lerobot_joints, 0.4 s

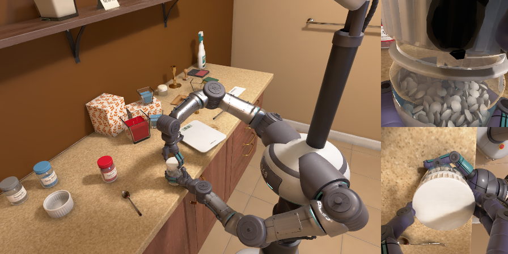R joints 122 42 56 87 -66 -81 -99, 383 -214 96, 0 0 -100, -71 71 1, 48, tips 0 -31 96, 8 29 97, -8 28 97. L joints 53 -12 102 61 -41 12 1, 395 -234 39, 54 -84 -4, -84 -54 0, 33, tips 0 24 94, 8 -20 95, -8 -21 95. Torso joints 331. Camera 450 462 731, -17 -80 -57, -97 24 -5
{"right_j1.pos": 121.7, "right_j2.pos": 41.5, "right_j3.pos": 56.5, "right_j4.pos": 86.8, "right_j5.pos": -65.6, "right_j6.pos": -81.0, "right_j7.pos": -98.7, "right_grip.pos": 58, "right_thumb_x.pos": 0.0, "right_thumb_y.pos": -31.0, "right_thumb_z.pos": 95.8, "right_index_x.pos": 7.6, "right_index_y.pos": 28.7, "right_index_z.pos": 96.7, "right_middle_x.pos": -7.6, "right_middle_y.pos": 28.0, "right_middle_z.pos": 96.8, "left_j1.pos": 53.3, "left_j2.pos": -12.1, "left_j3.pos": 101.8, "left_j4.pos": 60.5, "left_j5.pos": -41.1, "left_j6.pos": 12.0, "left_j7.pos": 0.8, "left_grip.pos": 40, "left_thumb_x.pos": 0.0, "left_thumb_y.pos": 24.1, "left_thumb_z.pos": 94.3, "left_index_x.pos": 7.6, "left_index_y.pos": -20.4, "left_index_z.pos": 95.1, "left_middle_x.pos": -7.6, "left_middle_y.pos": -20.7, "left_middle_z.pos": 95.4, "t1.pos": 331.1}

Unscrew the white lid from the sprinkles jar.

{"right_j1.pos": 118.6, "right_j2.pos": 43.0, "right_j3.pos": 61.9, "right_j4.pos": 86.7, "right_j5.pos": -68.9, "right_j6.pos": -83.7, "right_j7.pos": -145.6, "right_grip.pos": 39, "right_thumb_x.pos": 0.0, "right_thumb_y.pos": 9.1, "right_thumb_z.pos": 78.0, "right_index_x.pos": 7.6, "right_index_y.pos": -6.3, "right_index_z.pos": 83.7, "right_middle_x.pos": -7.6, "right_middle_y.pos": -6.8, "right_middle_z.pos": 83.8, "left_j1.pos": 53.1, "left_j2.pos": -12.0, "left_j3.pos": 102.2, "left_j4.pos": 60.3, "left_j5.pos": -41.4, "left_j6.pos": 11.5, "left_j7.pos": 0.9, "left_grip.pos": 22, "left_thumb_x.pos": 0.0, "left_thumb_y.pos": -11.9, "left_thumb_z.pos": 75.3, "left_index_x.pos": 7.6, "left_index_y.pos": 9.6, "left_index_z.pos": 83.1, "left_middle_x.pos": -7.6, "left_middle_y.pos": 10.3, "left_middle_z.pos": 82.4, "t1.pos": 331.7}
